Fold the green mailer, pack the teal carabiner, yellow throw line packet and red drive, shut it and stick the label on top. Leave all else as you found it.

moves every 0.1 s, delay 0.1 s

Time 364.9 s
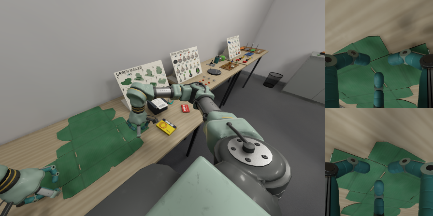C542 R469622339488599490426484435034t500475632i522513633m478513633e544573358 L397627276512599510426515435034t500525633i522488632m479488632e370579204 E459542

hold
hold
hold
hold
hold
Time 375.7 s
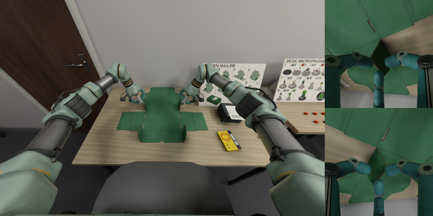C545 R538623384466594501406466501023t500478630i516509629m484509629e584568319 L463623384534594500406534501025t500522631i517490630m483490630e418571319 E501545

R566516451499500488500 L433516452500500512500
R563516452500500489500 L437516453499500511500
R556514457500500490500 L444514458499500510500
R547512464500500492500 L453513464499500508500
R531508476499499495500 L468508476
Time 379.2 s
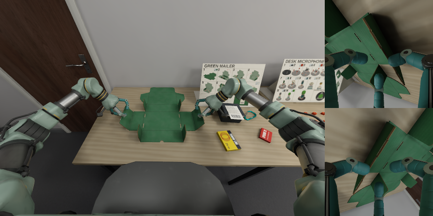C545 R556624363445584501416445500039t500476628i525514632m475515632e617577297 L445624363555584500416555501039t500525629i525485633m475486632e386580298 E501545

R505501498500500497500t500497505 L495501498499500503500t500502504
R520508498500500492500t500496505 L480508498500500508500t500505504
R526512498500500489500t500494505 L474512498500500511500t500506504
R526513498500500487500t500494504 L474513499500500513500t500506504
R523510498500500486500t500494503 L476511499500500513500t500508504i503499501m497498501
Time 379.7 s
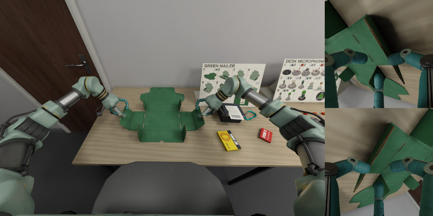C545 R559625362451587501413451501041t500474632i525514632m474515632e617576298 L442625363549587500413549500041t500527632i526485633m475486633e386579298 E501545

R517498498500499483500t500496502 L481505498500500508500t500512508i510494510m490494510
R509487499501498481500t500497500i503502501m497502501 L486500498500500502500t500513510i510494511m489494511
R492482499504487485500t500495504i510506511m490506511 L490498497500500496500t500508507
R476484499508476491500t500489510i512507513m489506513 L492497497500500494500
R464488499510465496500 L493498497501500493500
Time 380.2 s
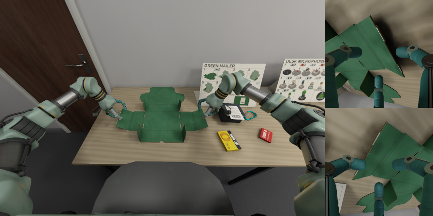C545 R563624362471596500405471494056t500466637i531518639m468519639e616570300 L435627362543590500410543500068t500542644i536479644m464479643e384577297 E501545

R459491499511461498500 L494498498500500493500t500499499
R458492499511459499500 L495498498500500492500t500501500
R458492499512459500500 L495499498500500492500
R459493499512458500500t500499500 L496501497500500492500t500501500
R458495499512460500500 L497503498500500493500
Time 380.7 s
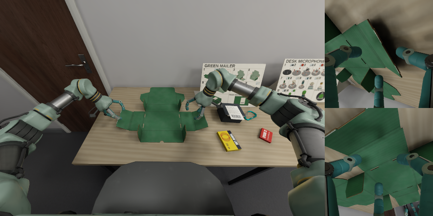C545 R548621362473596500421478443070t500458645i538522646m463521646e609566307 L433627362552585500415552500068t500542644i536479644m463479644e382578294 E501545

R452499498510466502500 L499504498500500493500
R444504498508474505500 L500505498500500494500
R435511498505484509500 L501505499500500494500
R429517497503492513500 L501505499500500495500
R426522497501497515500 L501505499500500495500
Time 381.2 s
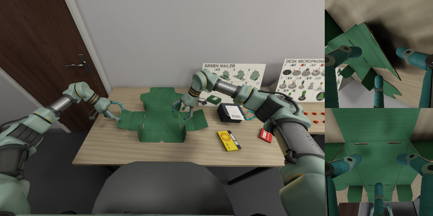C545 R526622362468595500451484414070t500457645i538522646m463521646e598567313 L433629362560580499420560500068t500542644i536479644m463479644e382581293 E501545

R428523496501500515500 L501505498500500495500
R435521497500500513500 L501505498501500495500
R446517496500501511500 L501504498501500496500
R464511498 L501503499
L501501499500500498500
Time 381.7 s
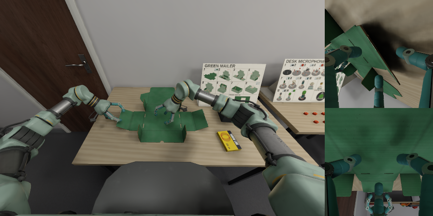C545 R500631361452588500456476414070t500457645i538522646m463521646e584580316 L433632361565576500424565501068t500542644i536479644m463479644e383584292 E501545

R494501499501500502500
R500499499
hold
L501498499
R500502499 L507498499t500501502i501499502m499499502
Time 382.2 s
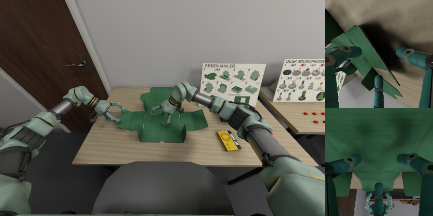C545 R496632361450587500456475414070t500457645i538522646m463521646e581582316 L433632361566575500425566501068t500542644i536479644m463479644e383584292 E501545

R499508499 L517497499500499499500
R497514499 L530497498t500502502i502499502m498499502
R496518498 L540497498t500502501
R497515498 L543498498500500499500t500503501i503499501m498499501
R498509499 L541498498i502499500
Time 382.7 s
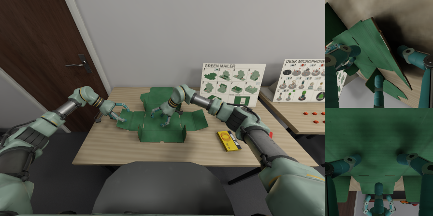C545 R495636361450587500456475414070t500457645i538522646m463521646e580584316 L442632361567575500425567500073t500545646i539478646m461478646e385586292 E501545

Ri500499500 L533496499t500503500i503498500m498498500
L523493499m498499500
R500506498 L515487500t500503500i503498500m497498500
Rt500498501 L511478500500500499500t500502500i502499500
Rt500497501i501498501 L512469500500500497500t500503500i502499500m497498500
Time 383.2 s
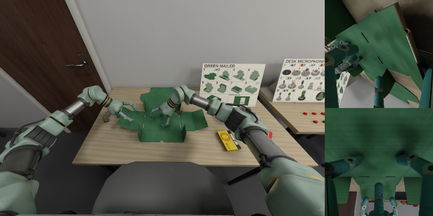C545 R495637362450587501456476413069t500459645i536523645m463521646e579585317 L452630362567574500426567500083t500551647i542476647m458476646e388588295 E501545

Ri502497501 L516461499500500495500t500501500m498499500
L523457499500500494500t500501500i503498500m498499500
Rt500496502 L530456499500500494500t500499500m498499500
L538460499500500494500t500498500i502499500
L545466499500500495500t500497500e520501517
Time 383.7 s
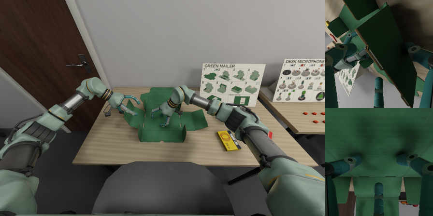C545 R495636362450587501456476413069t500458645i536522645m463521646e579585317 L460615362571570500430571500090t500556647i545474647m455474646e389584298 E501545

Ri503497501 L548475499500500496500t500496500
L548484499
Rt500495501 L529488500t500496500
Ri503496501 L497485500
Ri504496501 L463482500500500502500t500497500
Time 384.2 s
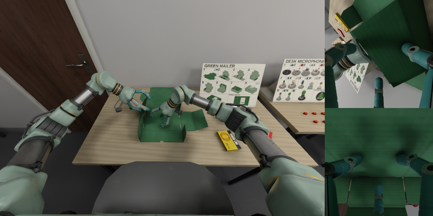C545 R495636362450587501456476413069t500458645i536522645m463521646e579585317 L476606362574567500433574500089t500553647i545474647m455474646e396585304 E501545

L440483500500500505500
Rt500495501 L438488493500500511500t500491500i493504500m508504500
Rt500495501 L450493482500500516500t500488495i489506496m511506496
Rt500495501 L467497471500500521500t500488492i490506494m511506494
Ri505497500 L481501465500500523500t500489489i490506489m511506488
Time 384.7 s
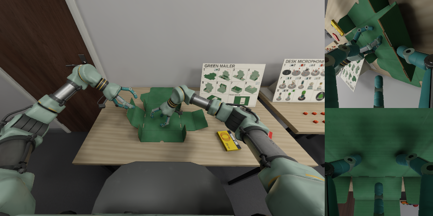C545 R495636362450587501456476414069t500457645i536521646m463521646e579585317 L457602359566575500425566500069t500542644i537478645m463478644e387576300 E501545

L493503464500501525500t500488490i489506489m510506489
L504505467500501525500t500491494i490506493m509506493
L513506470500500525500i491505496m509506497
Rt500495501 L521507472500500525500i494503499m505503499
L525508473500500525500t500498500i495503500m505502500
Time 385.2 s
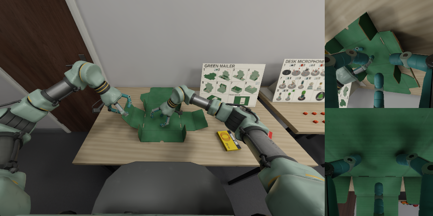C545 R495636362450587501456476414070t500457645i537521645m463521646e579585317 L454604346538593500407538500037t500527633i523487633m478487633e383568299 E501545

Ri505497501 L527509473500500526500t500495500i496502500m503502500
L526511476500500524500t500497500i500501500m501500500
L525515481500500521500t500496498i498501498m502501498
L523520489500500516500t500498500i499501500m501501500
L520524497t500499499i497502499m503502499
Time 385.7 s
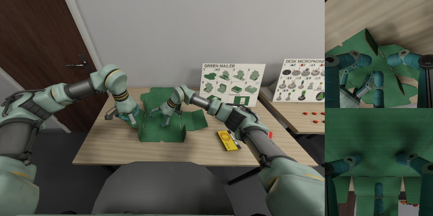C545 R495636362450587501456476413070t500457645i537521645m463521646e579585317 L463609337506600500400506500028t500523632i519489632m481489632e394562310 E501545

L517526504t500497498i494503497m506503497
L514526507t500499500i499501500m501500500
L510521507i502499501m498499501
Ri505498501 L506512504
hold
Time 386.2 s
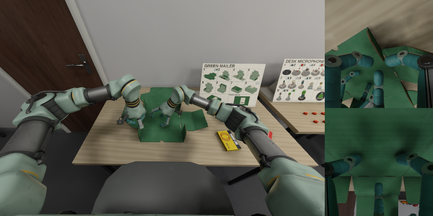C545 R495636362450587501456476413070t500457645i537521645m463521646e579585317 L469619338500600500400500500024t500521632i517491632m483490632e403566315 E501545

Rt500494501
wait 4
L501499501
Ri506498502
hold
hold
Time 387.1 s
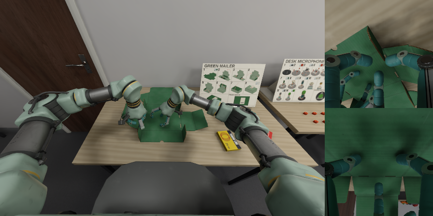C545 R495636362450587501456476413070t500457645i537521645m463521646e579585317 L470620339500600500400500500026t500521632i518490632m482490632e404567315 E501545

Rt500495501
Ri506499501
L500499499
L500503499
L500509499
L500515500
Rt500496501i507499501 L500517500
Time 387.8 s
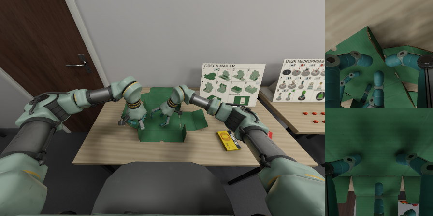C545 R495636362450587501456475413070t500457645i537521646m463521646e579585317 L470621339500600500400500500026t500521632i518490632m482490632e404567315 E501545

L501518500
L501517499
L501514499
Ri507499500
hold
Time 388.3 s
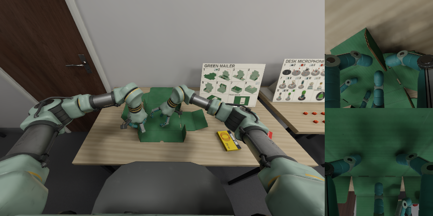C545 R495636362450587501456475414070t500457645i537521646m463521646e579585317 L470628339500600500400500500026t500521632i518490632m482490632e404572314 E501545

Rt500496501
Ri507499501 Lt500495500i496502500m504502500
hold
L500499500t500495500i496502500
Rt500496501 Lt500496500i496502500m504502500
